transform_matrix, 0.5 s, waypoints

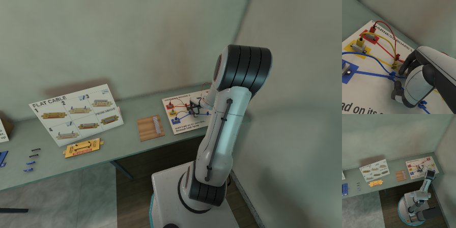R 555 -206 820, 0 -1 -100, 99 -12 0, 10, tips 24 44 155, 25 89 156, 9 62 104, -14 58 89, -30 55 84. Base. Camera 13 134 1580, 59 -18 -78, -29 -96 0
matrix: 0.121 0.993 0.004 0.555 0.993 -0.121 -0.008 -0.206 -0.007 0.005 -1.000 0.820; gripper: 0.010; thumb: 0.024 0.044 0.155; index: 0.025 0.089 0.156; middle: 0.009 0.062 0.104; ring: -0.014 0.058 0.089; little: -0.030 0.055 0.084
base: 0.000 0.000 0.000

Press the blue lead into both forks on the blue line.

matrix: 0.111 0.994 0.017 0.555 0.993 -0.112 0.022 -0.252 0.024 0.014 -1.000 0.870; gripper: 0.011; thumb: 0.024 0.043 0.155; index: 0.025 0.090 0.156; middle: 0.009 0.061 0.105; ring: -0.014 0.057 0.094
